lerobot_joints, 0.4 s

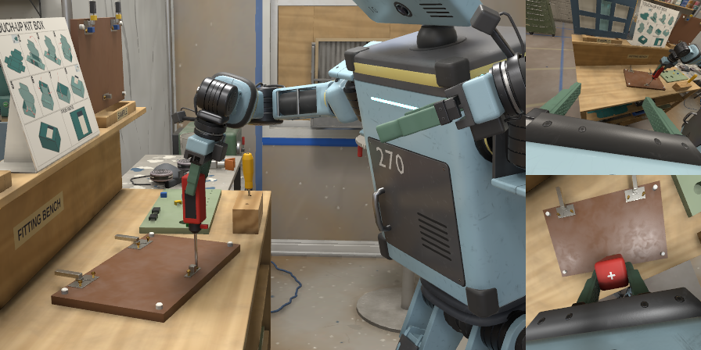R joints 72 69 -53 127 70 -103 90, 397 -360 216, 20 -18 -96, -63 -77 1, 42. L joints 99 111 -59 132 141 -47 -32, 329 333 461, 61 -69 -39, -76 -66 -1, 110. Torso joints 492. Base. Camera 790 1025 600, -36 -90 -24, -93 37 0
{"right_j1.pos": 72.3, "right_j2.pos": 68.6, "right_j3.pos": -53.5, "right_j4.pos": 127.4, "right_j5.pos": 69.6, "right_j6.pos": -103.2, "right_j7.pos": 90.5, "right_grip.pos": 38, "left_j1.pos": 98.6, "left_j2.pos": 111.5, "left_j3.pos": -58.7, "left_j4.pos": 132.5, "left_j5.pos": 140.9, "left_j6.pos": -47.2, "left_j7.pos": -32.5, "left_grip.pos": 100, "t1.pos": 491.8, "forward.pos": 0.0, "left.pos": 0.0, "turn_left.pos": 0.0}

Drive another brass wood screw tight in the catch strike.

{"right_j1.pos": 73.4, "right_j2.pos": 68.5, "right_j3.pos": -52.6, "right_j4.pos": 127.5, "right_j5.pos": 71.2, "right_j6.pos": -104.5, "right_j7.pos": 89.2, "right_grip.pos": 30, "left_j1.pos": 98.8, "left_j2.pos": 111.7, "left_j3.pos": -58.7, "left_j4.pos": 132.5, "left_j5.pos": 141.1, "left_j6.pos": -47.4, "left_j7.pos": -32.6, "left_grip.pos": 100, "t1.pos": 491.6, "forward.pos": 0.0, "left.pos": -0.1, "turn_left.pos": 0.0}
